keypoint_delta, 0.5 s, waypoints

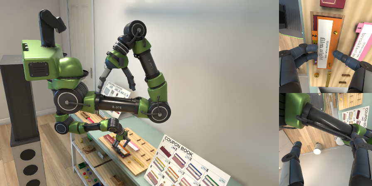R -77 257 715, 0 100 0, 86 0 51, 126, tips 0 -75 146, 12 74 147, -12 74 147. L -76 865 1124, 1 100 1, 77 -1 64, 34, tips 0 26 129, 12 -26 130, -12 -26 130. Base. Camera 1707, 2 35 93, 100 -6 0

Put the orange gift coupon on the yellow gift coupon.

R500500500500500500500500500 L500504502496501493504499499t500500500i500499500m500499500 B500501500
